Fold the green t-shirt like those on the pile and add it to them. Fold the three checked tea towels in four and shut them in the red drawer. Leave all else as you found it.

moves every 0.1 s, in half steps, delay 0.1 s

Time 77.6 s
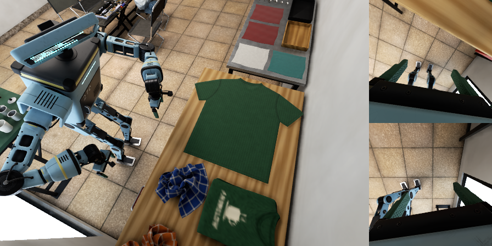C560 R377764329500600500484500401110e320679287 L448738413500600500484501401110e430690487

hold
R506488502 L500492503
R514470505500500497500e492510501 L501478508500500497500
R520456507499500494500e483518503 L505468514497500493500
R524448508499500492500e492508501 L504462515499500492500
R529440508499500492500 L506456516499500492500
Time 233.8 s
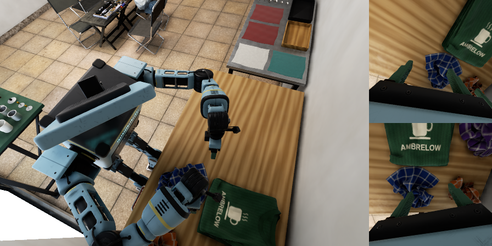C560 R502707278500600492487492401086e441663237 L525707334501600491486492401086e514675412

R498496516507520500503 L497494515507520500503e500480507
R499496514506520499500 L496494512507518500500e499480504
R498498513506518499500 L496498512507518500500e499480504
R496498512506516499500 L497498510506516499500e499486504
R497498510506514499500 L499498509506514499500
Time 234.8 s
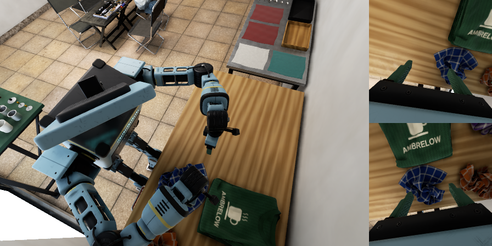C560 R501706283500600499464499407089e441664237 L523706339500600500463500407089e514668414

R478512479500482500500 L483510490500518500493
R475514477500480500493 L481514489500520500488
R473520476502476501500 L479520488500524500500
R474526474502474501494 L479526488500528500494
R474534474500474500500 L481534489500530500500
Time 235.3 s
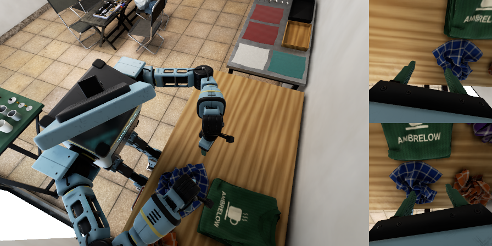C560 R494710277500600500483500401069e435666231 L518710336500600500444500417069e514670412

R475540477500472500492 L484538488500530500492
R476546478500470500500 L484546488500530500500
R480548480500470500493 L485550489500532500493
R483554483500470500500 L487556493500532500500e500522497
R488556486500470500493e483518490 L491556496500532500493
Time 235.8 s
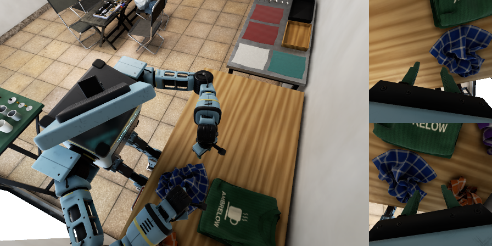C560 R488722271500600500511500401053e427673226 L513722333500600500422500437053e514676410

R490556490500470500500 L494558495500532500500
R493554493500472500495 L496558495498530499495
R496560495502474501500 L498562499499526502500
R498562499503476502496 L500564500498524503496
R500562500505480504500 L500566500498520503500
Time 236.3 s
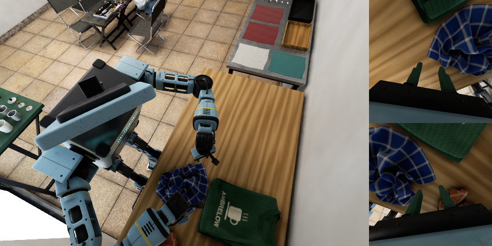C560 R486739269500600501537501407037e424679224 L512739332499600500408499462037e513684409

R500562500504482501497 L500568500499518504497
R500558500504484501500 L502562501499516504500
R500550500503488502500 L502552501498514503500e494518501
R502528501 L502530501
R500508500
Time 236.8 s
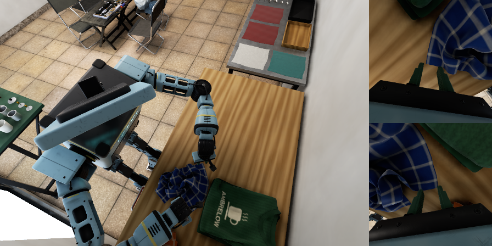C560 R486754269497600504550505414034e424687225 L512755332495600499403495477034e511692410

L500502500500500500500
hold
R500500500
R503508500 L500506500
R504514498 L498514499
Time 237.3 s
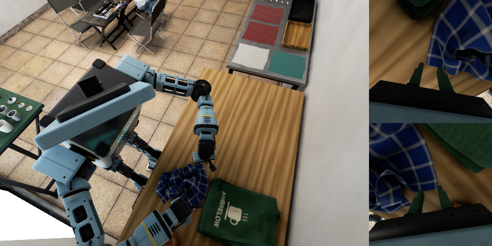C560 R486754269497600504550505414034e424687226 L512756332495600499403495477034e511692410

R502520497 L498522499
R504524495500500500497 L500524497500500500497
R504526495 L500524497
R505524496 L500524497
R504522498 L500522500
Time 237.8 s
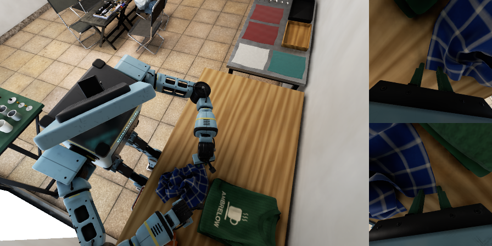C560 R487761267497600504550505414031e424690227 L512762332495600499403495477031e510695409

R502518497e502500501 L500518500
L500510500
hold
R500508497500500500500
hold
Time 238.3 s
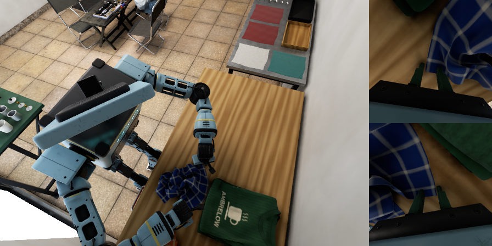C560 R488763267497600504551505414031e425690227 L512764332495600499403495477031e510697408

R501508498500500500496 L498506499500500500496
R501508498502500501500 L498506499500500503500
R500506500503500502490 L497506498499500504491
hold
R496506505503500502496 L494506498499500504487
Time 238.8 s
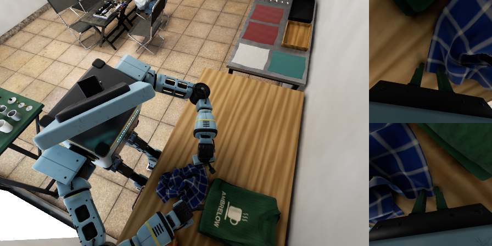C560 R488763267497600505550505414021e425690227 L512764332495600499403495476027e510697408

R496506505505500504500 L491506499498500506500
R496506505505500504495 L491506499498500506493
R495506506505500504500 L491506499498502506500
R495506506505498504495 L491506499499502509496
R494506508506498505500 L491506499499500509500
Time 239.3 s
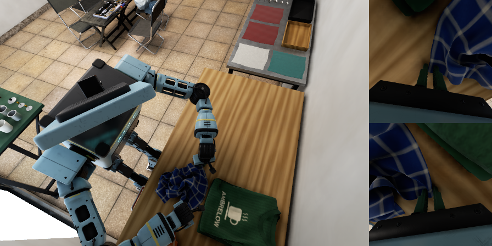C560 R488763267496600507550508414009e425690227 L512764332492600498403492477011e510697409

R494506508506500505497 L491506499497500508496
R494506508506500505500 L490506497497500508500
R494506505506500505495 L491506499499500509500
R494506505508498506500 L490506497499500509495
R495506506508498506500 L490506497499500509500
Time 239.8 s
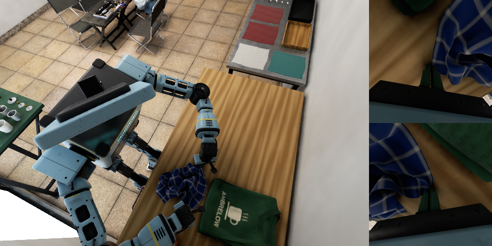C560 R488763268493599512550514414002e425691227 L511764332486599497404485477000e510698409

R495506506505500504500
hold
R494508505
hold
hold
L497498500502500497510
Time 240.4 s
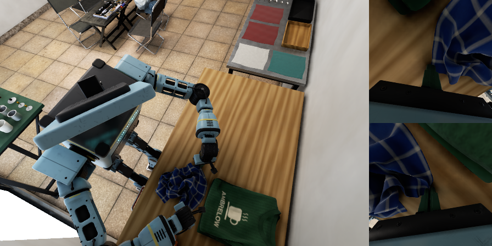C560 R487763268492599514550516415002e425691227 L510764331483599496404483477000e509698409

L497490500503500492500
L496480499503500490500
L493476500502500487514
L487478498502500487500
L484478496504500488510
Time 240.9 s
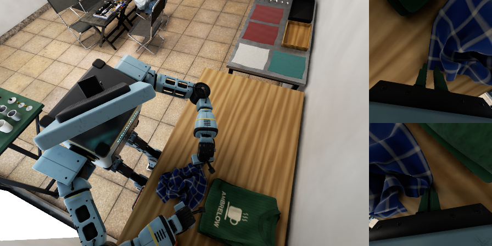C560 R487763268492599514550516415002e425691227 L509760331491600498403491477024e510696409

L481482496503500490500
L481488496501500491500
L490494497
hold
L500500500
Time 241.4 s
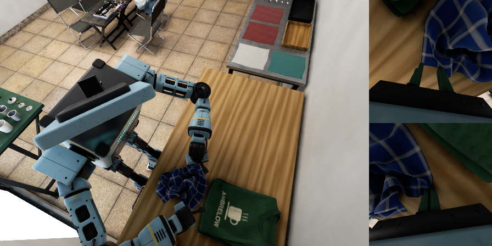C560 R487763268492599514550516415002e425691227 L505756330500600500403500477034e511694407

hold
L500502500
L501510498500498500500e501498498
L503520500500496500500
L504526498500496500500
L505530496500496500500
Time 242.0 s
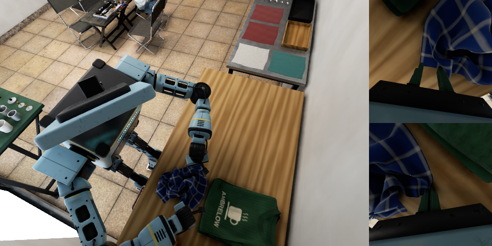C560 R487763268492599514550516415002e425691227 L505758330500600500403500475034e511694406

L505528496500496500500
L504522498500496500500
L503514500
L502508501500498500497
L502508501500500500496
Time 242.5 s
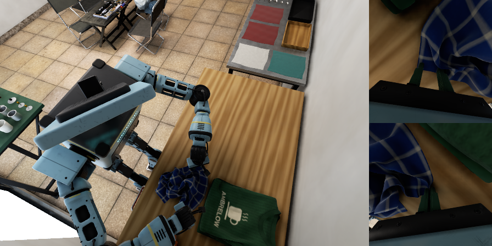C560 R487763268492599514550516415002e425691227 L506764329500600500404500472034e509697405

hold
hold
hold
L499508502503500500497
hold
L500508503500500500500
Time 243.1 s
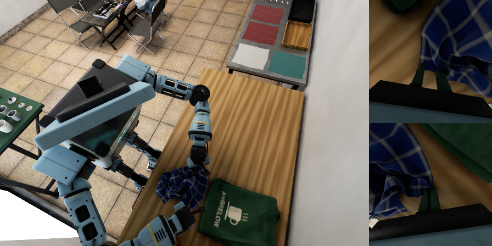C560 R487763268492599514550516415002e425691227 L506764329500600500404500472027e509697405

hold
L500508503500500500495
hold
hold
hold
L500508503503500500495
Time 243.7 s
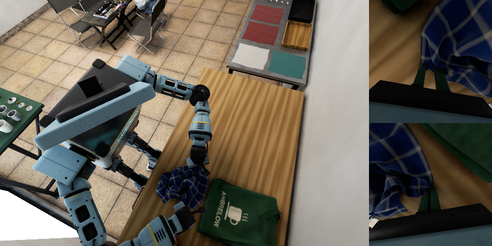C560 R487763268492599514550516415002e425691227 L506764329500600499404500472022e510697406

hold
hold
hold
L499508502500500500495
hold
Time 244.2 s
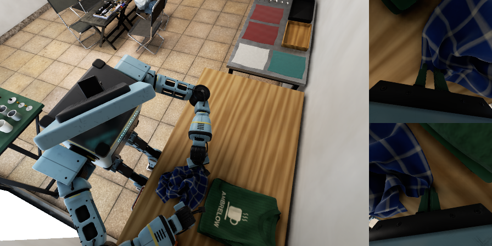C560 R487763268492599514550516415002e425691227 L506764329501600500404500472013e509697405

hold
L499508502502500501500
L499508502502500501496
hold
hold
hold
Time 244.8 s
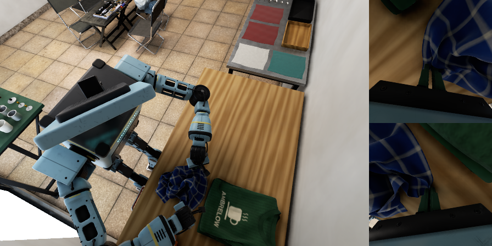C560 R487763268492599514550516415002e425691227 L506764329500600500404500472009e509697405

L500508503502500501497
hold
L500508503500500500504
hold
L500508503502500501495
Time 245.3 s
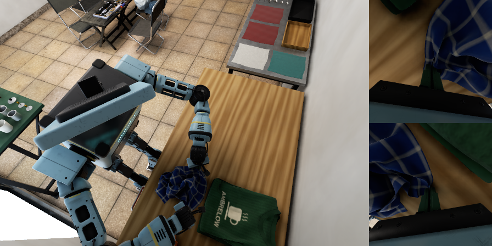C560 R487763268492599514550516415002e425691227 L506764329500600499404500472003e509697405

hold
hold
hold
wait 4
R492488504500494500500 L506490509500504500500
R488468503495488496500 L512472518500510500500
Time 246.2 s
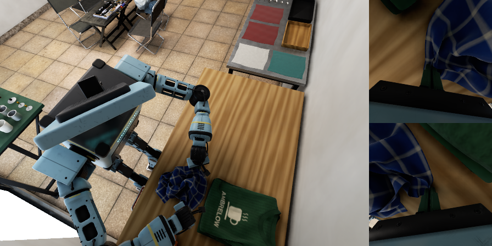C560 R487763268492599514550516415002e425691227 L506764329500600500404500472002e509697405

R492448501492486494500 L514452522500512500500
R490444500490486493500 L512446524501514498500
R491438499489484492500 L512442524500516500500e511460523
R493434500489482492500 L512438524502518501500
R493428503490480493500e497458493 L510430524500520500500
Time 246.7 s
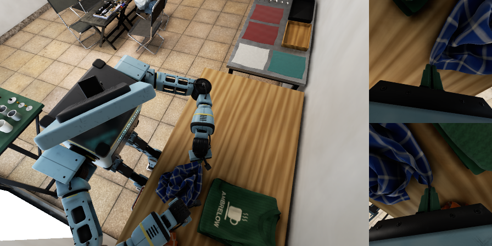C560 R484749269497600505561506421002e422685224 L509752335500600500401500484002e512690412

R493426503490478493500 L507426525500520497500
R496420505491478491500 L507420525500520493500
R499416509493480493500 L504418525501522491500
R501412513493478493500 L504414525500522490500
R500412517494476491500 L502410524500524490500
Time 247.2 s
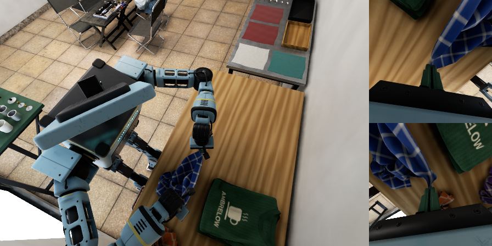C560 R483728270505600497576494435002e421674223 L512730342505600499400505503002e514678419

R500412517494478491500e505452504 L501410523500524490500e499446522
R501410516491478491500 L499408522499522487500
R501406516493480490500 L500404520498520486500
R501406516494484488500 L502404518498518486500
R502406511493490485500 L503404517496512485500e488434521
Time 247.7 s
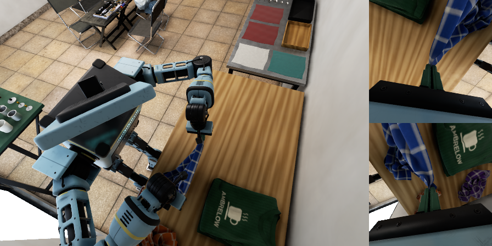C560 R483702274515599492587483453002e423662224 L512704348516599495404516524002e513664425

R502406511492494484500 L501406516496506482500e483424520
R502408511492496484500 L501408516496504482500e483436520
R502410511492496484500e500470507 L501408516494504484500e478438521
R503410510493496483500e485434514 L502408514494504484500e474434523
R501416508492498484500e481430516 L502414514494504484500e477450518
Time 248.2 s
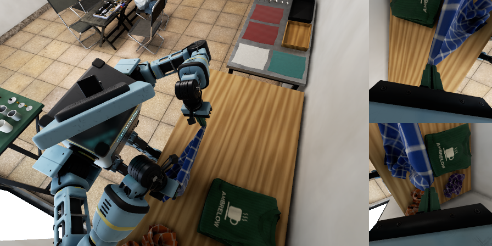C560 R483676278531594487586467461002e423650227 L513678352531595489410533530002e508646431

R500412510492498484500e484440518 L501410513493502483500e476448517
R501424508495496486500e483448517 L502422511496502485500e471448516
R503424507495496486500e481450516 L501422508496504485500e471452513
R501428506495498486500 L500426507496502485500e479466509
R501434506494498488500 L501432508495502486500e484474506
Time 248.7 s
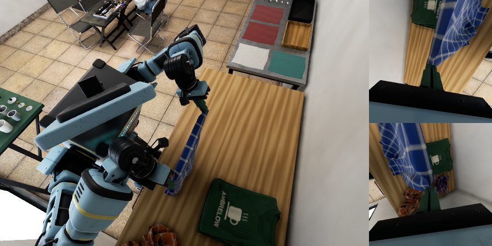C560 R484653280544588482581453466002e418633232 L513654355544588483417547531002e501632436

R501440506494498488500 L501438506497502488500e486478502
R501446506495498489500 L501446506497502490500e486480502
R500456503496498492500 L500456503497502490500
R500472500 L499472502
L500492500
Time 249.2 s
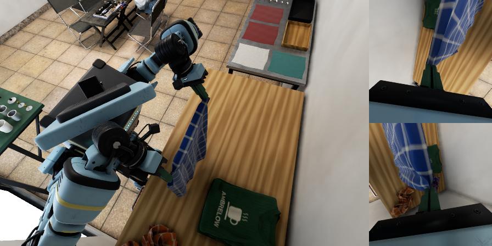C560 R484637282553582479577443470002e417626236 L513638357553582479423557530002e497626436

hold
L502500501
hold
hold
hold
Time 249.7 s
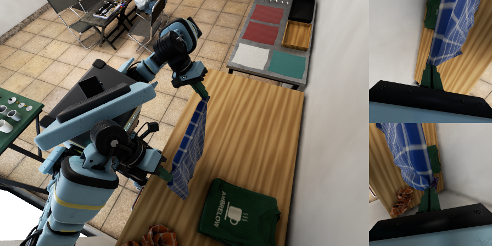C560 R484636282553582479576443470002e417626236 L513637357553582479424557530002e497625436

hold
hold
R500500500
hold
hold
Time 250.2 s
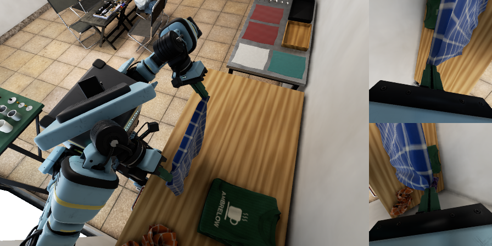C560 R484636282553582479576443470002e417626236 L513637357553582479424557530002e497625436

hold
hold
hold
hold
hold
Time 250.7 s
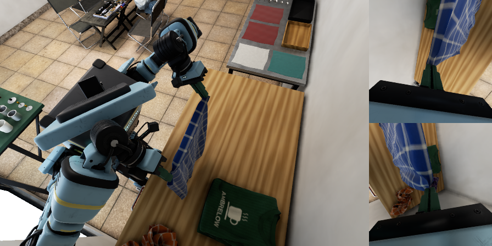C560 R484636282553582479576443470002e417626236 L513637357553582479424557530002e497625436

hold
hold
hold
hold
hold
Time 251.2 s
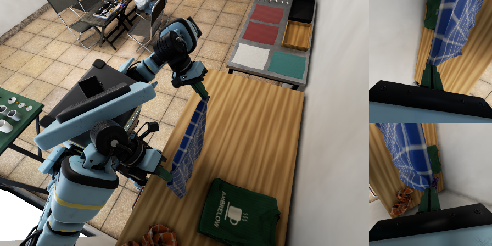C560 R484636282553582479576443470002e417626236 L513637357553582479424557530002e497625436

hold
hold
hold
hold
hold
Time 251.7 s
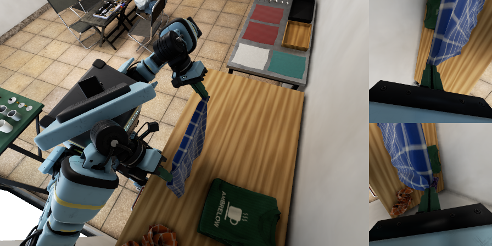C560 R484636282553582479576443470002e417626236 L513637357553582479424557530002e497625436

hold
hold
hold
hold
hold
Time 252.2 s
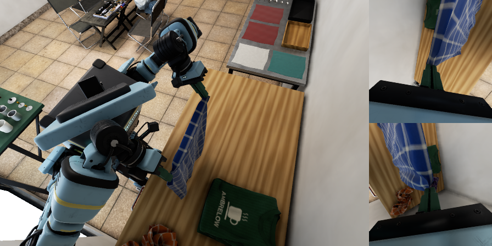C560 R484636282553582479576443470002e417626236 L513637357553582479424557530002e497625436

hold
B500501500
B499503500
B498506500
R500500503498500499500 B497508500
L500500503 B496510500
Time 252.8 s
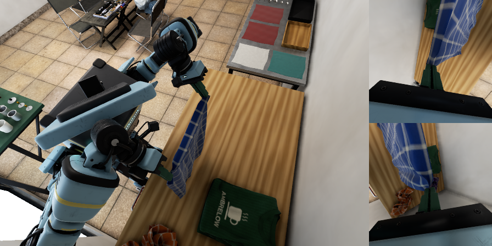C560 R484636283553582479576443470002e417626237 L514637358553582479424557530002e497625438

B495512500
B494515500
B494517500
B493519500
B492521500
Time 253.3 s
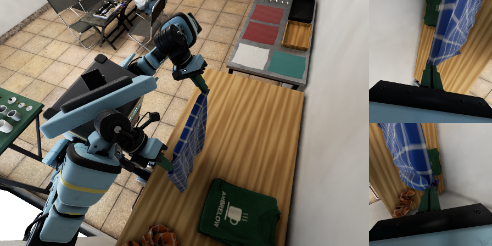C560 R484636291554582479576442470002e417626245 L514637366553582479424557530002e497625445

B491523500
B491525500
B490526500
B489528499
B489530499
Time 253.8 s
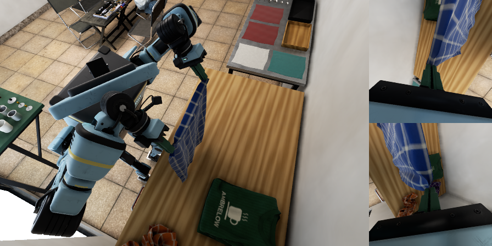C560 R484636305554582479576442470002e418626259 L514637380553582479424557530002e497625459

B489532500
B488533500
B487534500
B486535500
B486536500
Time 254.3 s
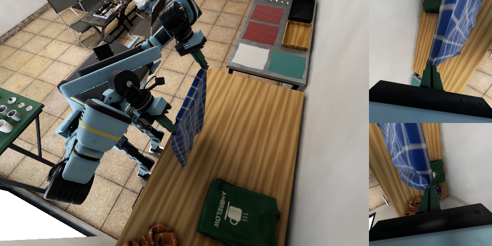C560 R485636324553582479576443470002e418626278 L515637399553582479424557530002e498625478

B486537500
B486538500
B486539500
B485539499
B485539499
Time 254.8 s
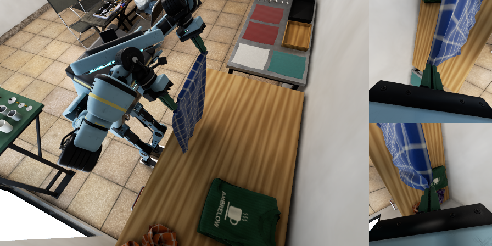C560 R485636346553582479576442470002e418626300 L515637421553582479424557530002e498625500

B485539500
B485539500
B485539500
B486539500
B486539500
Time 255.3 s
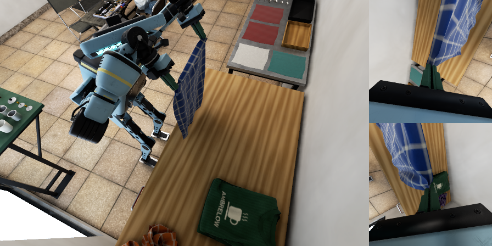C560 R485636369553582479576442470002e418626323 L515637444553582479424557530002e499625524

B485539500
B485538500
B486537500
B487536499
B487535499
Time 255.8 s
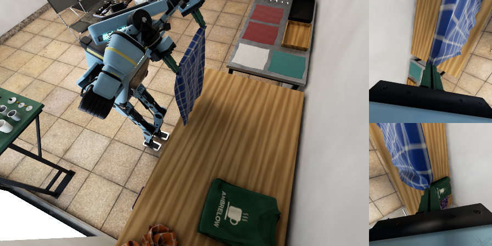C560 R485636392553582479576442470002e419626346 L515637467553582479424557530002e499625546

B487534500
B488533500
B488531500
B489529500
B490527500
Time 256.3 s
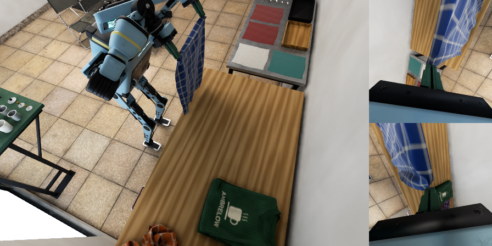C560 R486636412553582479576442470002e419626366 L516637487553582479424557530002e500625566

B490526500
B490525500
B491523500
B493521500
B494518500
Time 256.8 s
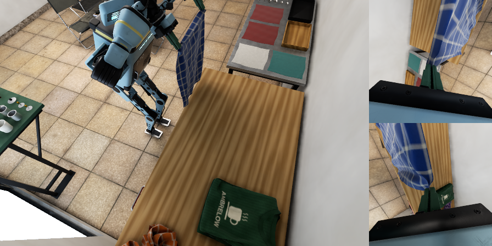C560 R486636427553582479576442470002e419626381 L516637502553582479424557530002e500625581

B494516500
R500500497 B494514500
B495512499
B496510499
B497508500
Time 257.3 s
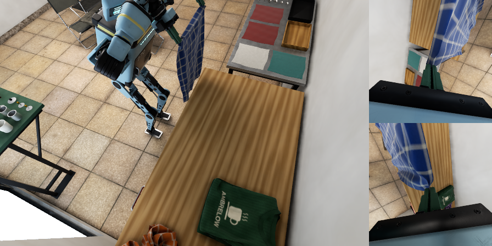C560 R486636436553582478576442470002e420626390 L516637511553582479424557531002e500625590

B498505501
B499503500
hold
hold
hold
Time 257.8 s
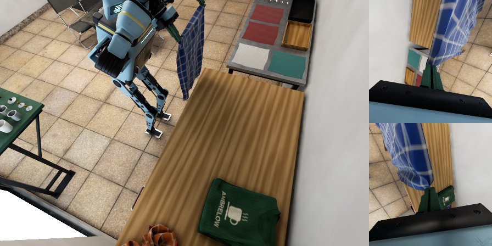C560 R486636439553582478576442470002e420626393 L516637514553582479424557531002e500625593

R488524506502500504500 L488524506502500504500
R476550512505500511500 L473550513505500511500
R473570513506500516500 L469570515507500515500
R475582511507500517500 L473580513507498517500
R480592508508500520500e504534481 L481590509508498520500e515532511
